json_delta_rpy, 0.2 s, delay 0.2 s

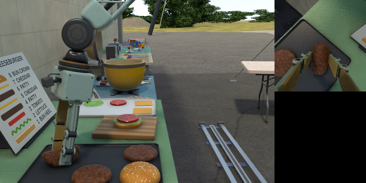R 1025 217 35, 20 12 -97, 55 -83 0, 64. Camera 778 962 397, 3 -97 -24, -100 -3 -2

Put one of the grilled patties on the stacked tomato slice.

{"arm": {"position": {"x": 0.1, "y": 0.8, "z": -0.3}, "rotation": {"roll": 0.0, "pitch": 0.1, "yaw": 0.0}, "grip": 0.26}}
